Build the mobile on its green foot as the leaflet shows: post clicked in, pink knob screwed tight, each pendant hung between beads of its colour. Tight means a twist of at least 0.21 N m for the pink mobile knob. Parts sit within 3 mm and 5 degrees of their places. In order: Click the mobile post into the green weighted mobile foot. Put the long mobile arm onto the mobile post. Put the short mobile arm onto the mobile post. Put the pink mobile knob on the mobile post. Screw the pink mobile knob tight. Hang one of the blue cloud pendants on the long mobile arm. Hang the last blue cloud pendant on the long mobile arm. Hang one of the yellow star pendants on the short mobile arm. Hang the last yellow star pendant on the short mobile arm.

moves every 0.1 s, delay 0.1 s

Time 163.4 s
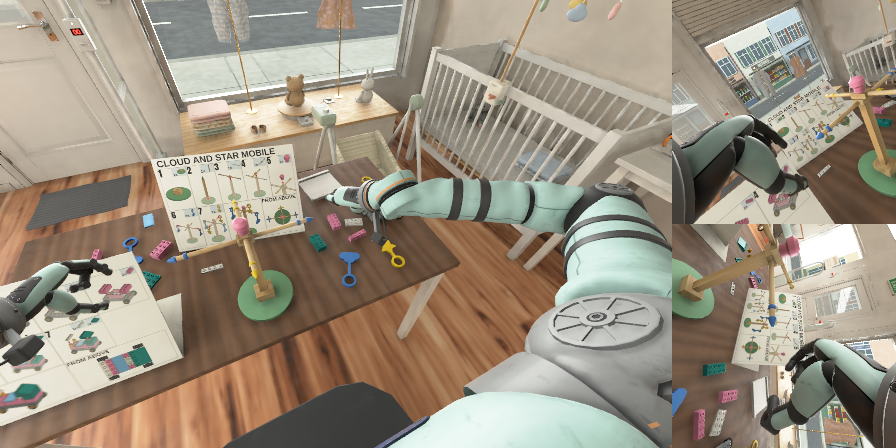C548 R509621367506585552406487532020t514516591i514561591m505536563e598572315 L404604305524590536519532407028t512489605i513433605m505463562e371573198 E475546

R507561505504488497500
R506562504504490497500
R505562502503492497500t500502500
R504561501503493498500t500501499i500497499
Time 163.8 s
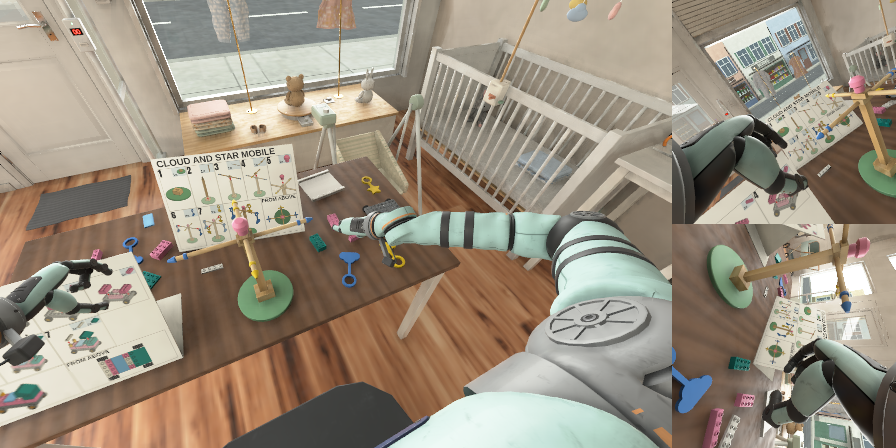C548 R512648370500582558401491514017t514517591i514559591m505536563e594585312 L404604305524590536519532407028t512489605i513433605m505463562e371573198 E475546

R503556501503494498500t500499500i500500501
R502548500502496498500t500501500i500498500
R501534499501498499500i500501500
R501520499500499500500i500501500
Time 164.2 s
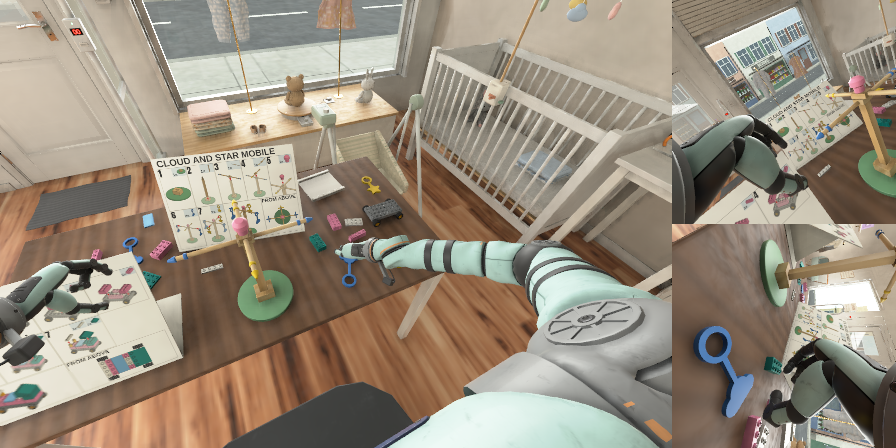C548 R513672370498580560400493505015t514519591i514557592m505536563e586597308 L404604305524590536519532407028t512489605i513433605m505463562e371573198 E475546

R501509499
hold
hold
hold
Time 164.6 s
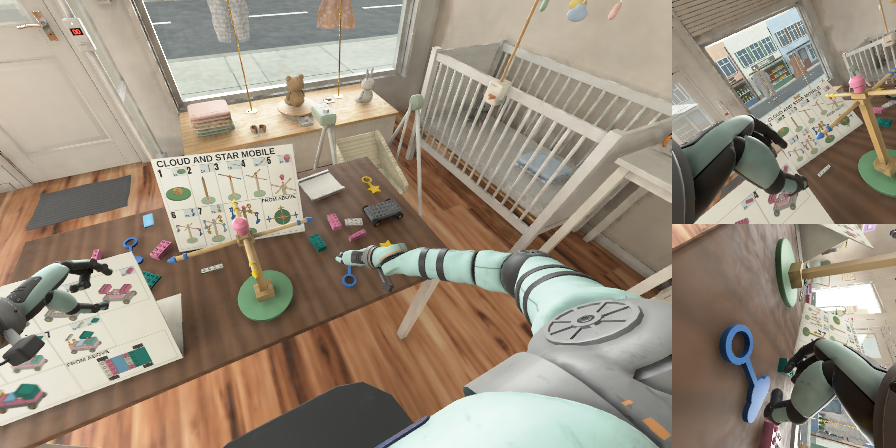C548 R513676370497580560400493505015t514520591i514559592m505536563e585598308 L404604305524590536519532407028t512489605i513433605m505463562e371573198 E475546

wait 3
R499498499
hold
R500499500
hold
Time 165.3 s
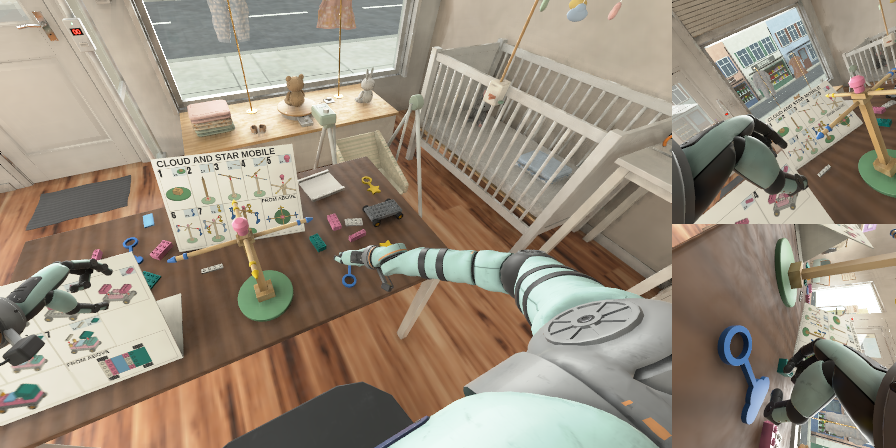C548 R513676371497580560400493505015t514520591i514559592m505536563e584598308 L404604305524590536519532407028t512489605i513433605m505463562e371573198 E475546

hold
R500504499
R500510498
R501514498
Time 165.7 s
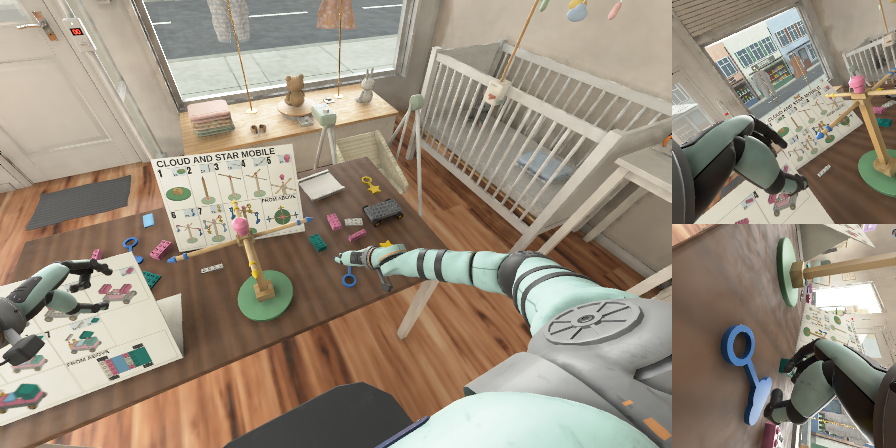C548 R513677371497580560400493505015t514520591i514559592m505536563e584599308 L404604305524590536519532407028t512489605i513433605m505463562e371573198 E475546

R501516499
R500514499500499500500
R500511499
R500507499
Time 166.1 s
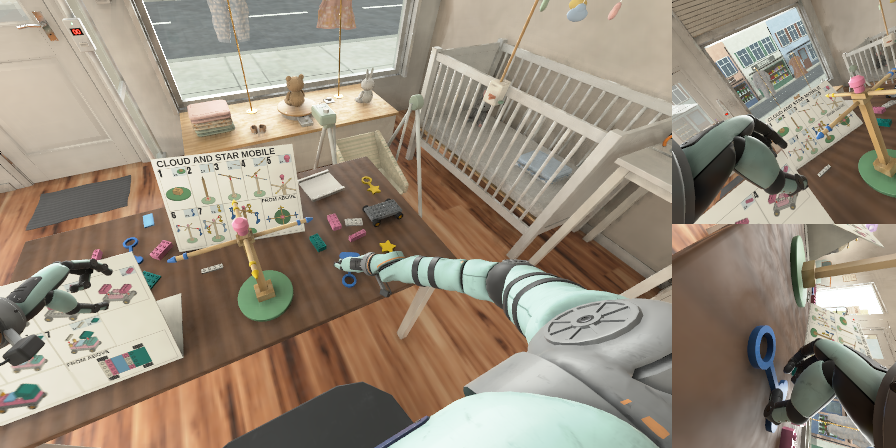C548 R513685370497580560400493504015t514520591i514559592m505536563e578604306 L404604305524590536519532407028t512489605i513433605m505463562e371573198 E475546

R500504499
hold
hold
Rt502500501
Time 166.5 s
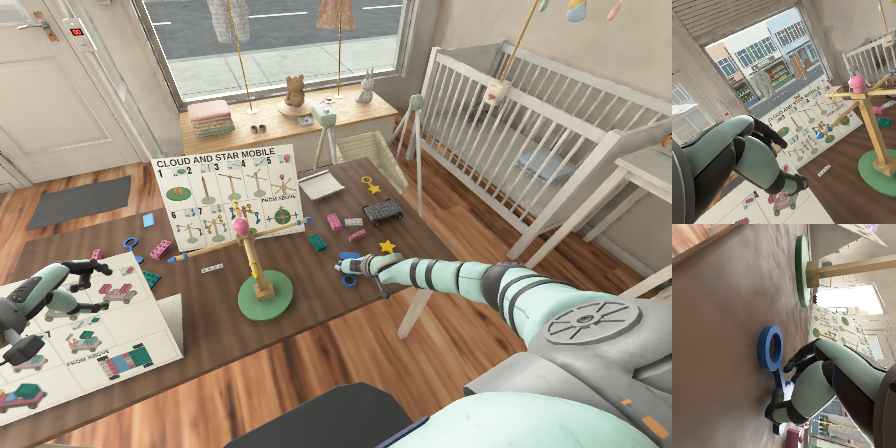C548 R513686370497580560400493504014t513520590i514559592m505536563e577604306 L404604305524590536519532407028t512489605i513433605m505463562e371573198 E475546

hold
Rt502502501i500497500
Rt502504501i501495500
Ri501495500
Ri501495500
Rt501503500i500495500
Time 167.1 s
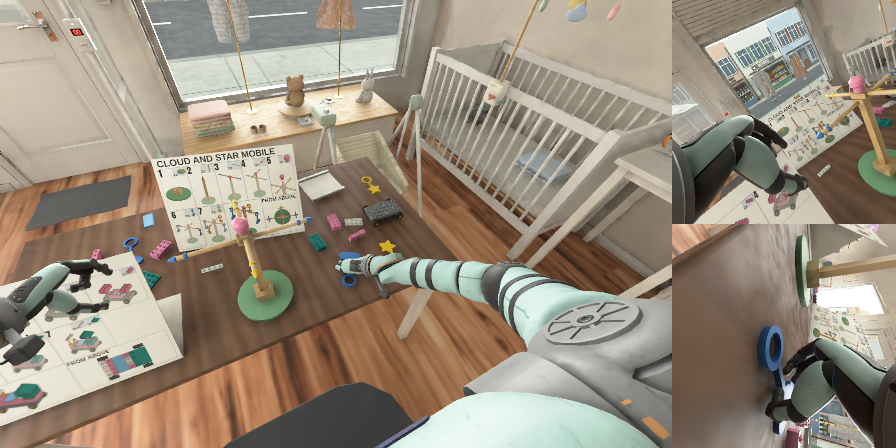C548 R513686370497580560400493504010t513523590i515554592m505536563e577604306 L404604305524590536519532407028t512489605i513433605m505463562e371573199 E475546

Ri500495500
Rt501503500i500495500
Ri501495500
Rt501503500i500495500
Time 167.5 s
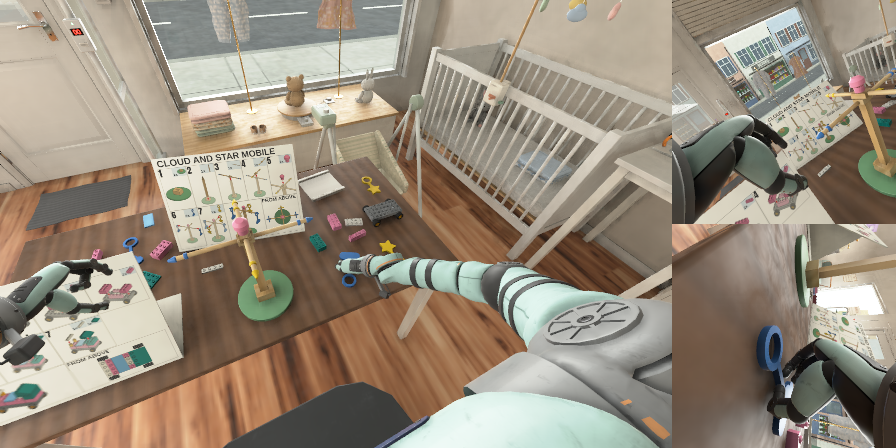C548 R513686370497580560400493504004t513526590i515549592m505536562e578604306 L404604305524590536519532407028t512489605i513433605m505463562e371573198 E475546

Rt501503500i501495500
Rt501504500i501495499
Rt501500500i500499499
Rt501502499i501497498m500500498
